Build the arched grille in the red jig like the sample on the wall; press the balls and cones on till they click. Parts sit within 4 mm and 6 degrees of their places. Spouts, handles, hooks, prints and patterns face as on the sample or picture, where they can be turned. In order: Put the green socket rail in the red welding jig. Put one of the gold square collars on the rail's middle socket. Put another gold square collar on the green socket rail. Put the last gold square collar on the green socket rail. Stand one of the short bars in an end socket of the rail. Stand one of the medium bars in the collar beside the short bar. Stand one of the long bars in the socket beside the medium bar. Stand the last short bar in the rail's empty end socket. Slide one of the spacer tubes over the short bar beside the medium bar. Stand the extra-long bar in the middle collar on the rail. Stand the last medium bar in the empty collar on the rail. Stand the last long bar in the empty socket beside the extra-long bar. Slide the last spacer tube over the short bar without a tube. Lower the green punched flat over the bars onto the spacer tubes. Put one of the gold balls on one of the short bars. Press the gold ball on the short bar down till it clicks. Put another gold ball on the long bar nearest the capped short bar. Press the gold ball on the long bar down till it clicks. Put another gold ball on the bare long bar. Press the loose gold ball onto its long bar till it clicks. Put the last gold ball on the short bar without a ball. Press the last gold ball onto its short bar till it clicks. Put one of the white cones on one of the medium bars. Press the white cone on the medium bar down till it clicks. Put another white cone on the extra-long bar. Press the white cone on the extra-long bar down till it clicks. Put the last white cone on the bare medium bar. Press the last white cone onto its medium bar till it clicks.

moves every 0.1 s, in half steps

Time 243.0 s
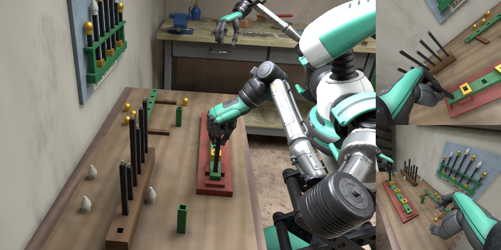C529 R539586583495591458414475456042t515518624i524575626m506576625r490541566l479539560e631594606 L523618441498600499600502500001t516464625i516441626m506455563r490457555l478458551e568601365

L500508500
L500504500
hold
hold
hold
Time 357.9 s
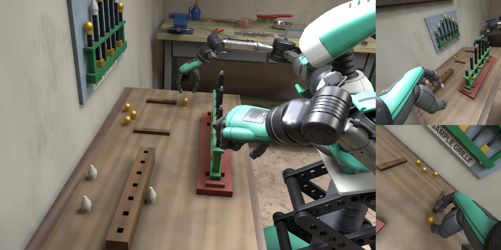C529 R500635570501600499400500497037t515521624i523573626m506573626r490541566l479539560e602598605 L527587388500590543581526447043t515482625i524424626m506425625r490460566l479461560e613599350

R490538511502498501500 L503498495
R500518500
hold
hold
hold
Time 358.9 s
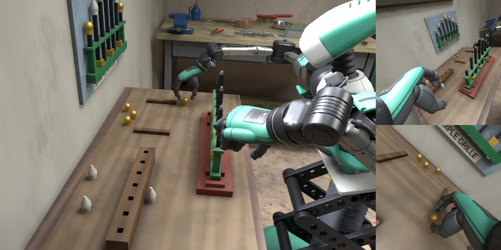C529 R500643570499600499400499496037t515521624i523573626m506573626r490541566l479539560e603600605 L527587388500590544581526448043t515482625i524424626m506425625r490460566l479461560e613599350

R500526500t500504500i500494500m500494500
R502520501t500504500i500494500
R500510500t500504500i500494500m500494500
Rt500504500i500494500m500494500
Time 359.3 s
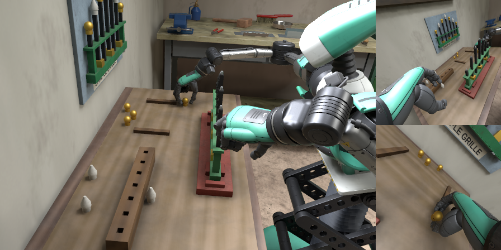C529 R500648570499600499400499496027t515525624i523566626m506567626r490541566l479539560e603601606 L527587388500590544581526448043t515482625i524424626m506425625r490460566l479461560e613599350

Rt500504500i500494500m500494500
Rt500505500i500494500m500494500
Rt500505500i500494500m500494500
Rt500501499i500497499m500499499
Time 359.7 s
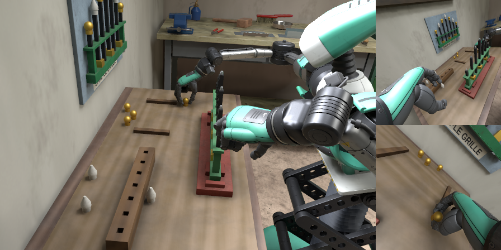C529 R500648570499600499400499496018t515528625i524560626m506561626r490541566l479539560e603601606 L527587388500590544581526448043t515482625i524424626m506425625r490460566l479461560e613599350

Rt500507498i500497498m500497498
Rt501513496i499495498m500495497r500500497l500500498
Rt501516496i499494498m500493497l501500497
hold
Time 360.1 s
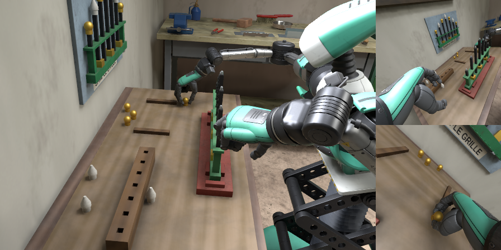C529 R500648570499600499400499496015t515530624i524559625m506561625r490541564l479539558e603601606 L527587388500590544581526448043t515482625i524424626m506425625r490460566l479461560e613599350

R500496500i499493498m499492497r500500497l501501497
R503484499t501512497
R505466494t501511497r500500497l500500498
R516442479m500493497r500500497l500500498
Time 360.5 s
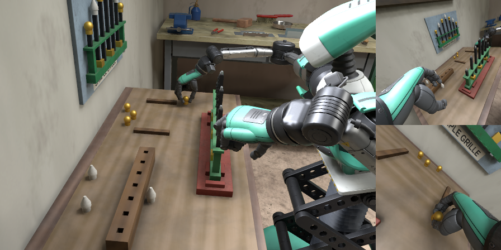C529 R500645570499600499400499496014t515530624i524558625m506560625r490541561l479539555e603601606 L527587388500590544581526448043t515482625i524424626m506425625r490460566l479461560e613599350

R528426463i499494498l500500498
R540420448r500501497l500501498
R545420441l500501498
R547422438499500497500
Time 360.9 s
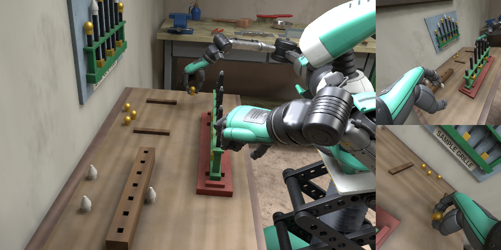C529 R507629560499600500400499497014t515530624i524558625m506560625r491541558l479540552e604598606 L527587388500590544581526448043t515482625i524424626m506425625r490460566l479461560e613599350

R547424438499500497500i498495498m500494497r499501499l500501499
R547424438e482478496
R547424438
R547424438r500501499l500501499
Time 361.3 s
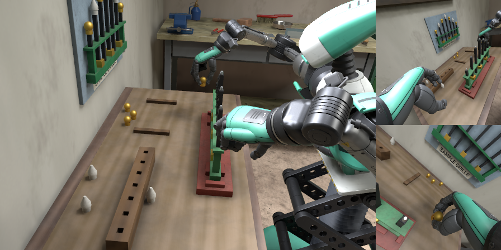C529 R517614548499600500400499497014t515530624i523559625m506560625r490542557l479541551e601594605 L527587388500590544581526448043t515482625i524424626m506425625r490460566l479461560e613599350

R547426438
R545434441
R541444446
R530464459
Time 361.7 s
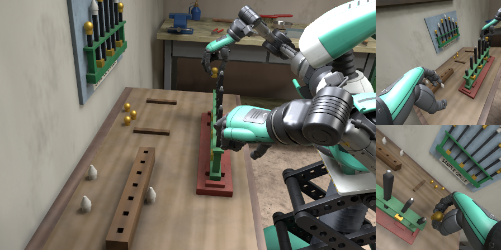C529 R526601536499600500400499497014t515530624i523559625m506560625r490543556l478542551e594589602 L527587388500590544581526448043t515482625i524424626m506425625r490460566l479461560e613599350

R522484471
R512504484
R505514494
R500514500
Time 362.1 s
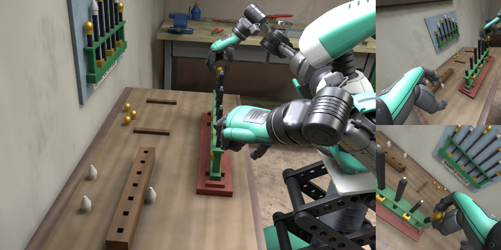C529 R529600532500600500400500496014t515530624i523559625m506560625r490543556l478542551e591588601 L527587388500590544581526448043t515482625i524424626m506425625r490460566l479461560e613599350

R499508502
hold
hold
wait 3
R500504500
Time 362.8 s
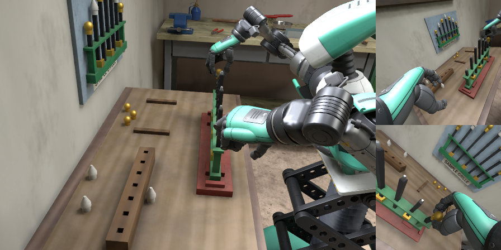C529 R529601532500600500400500496014t515530624i523559625m506560625r490543556l478542551e592589601 L527587388500590544581526448043t515482625i524424626m506425625r490460566l479461560e613599350

R500508500
R500512500
R500512500
R500510500
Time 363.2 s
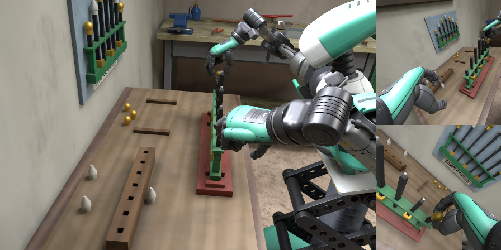C529 R529603532500600500400500496014t515530624i523559625m506560625r490543556l478542551e592590602 L527587388500590544581526448043t515482625i524424626m506425625r490460566l479461560e613599350

R500508500
hold
hold
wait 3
R502500501
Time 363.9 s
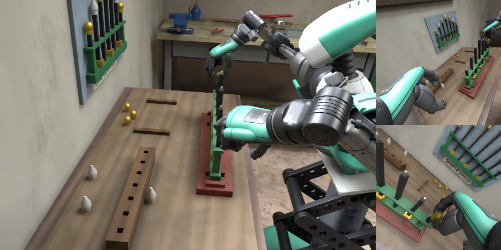C529 R528605532500600500400500496014t515530624i523559625m506560625r490543556l478542551e593590602 L527587388500590544581526448043t515482625i524424626m506425625r490460566l479461560e613599350

R502504501t502508498i499496499m500495498
R500504500t501503500i500499500m500498500
R500502500t500499500i500501500m500501500
Rt499499500i500501500m500502500
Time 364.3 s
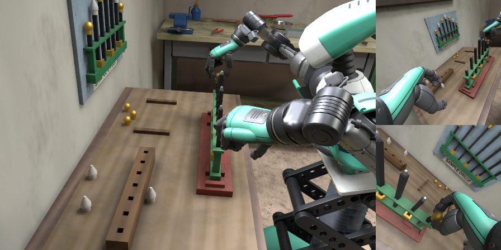C529 R528605532500600499400500496016t516529624i524559626m506561626r490543556l478542551e593590602 L527587388500590544581526448043t515482625i524424626m506425625r490460566l479461560e613599350

Rt499499500i500502500m500502500
R502500501t500498500i500502500m500503500
R504498502t500495500i500507500m500507500r500499502l500499501
R504484502t500495500i500508500m500507500r500497503l501497503
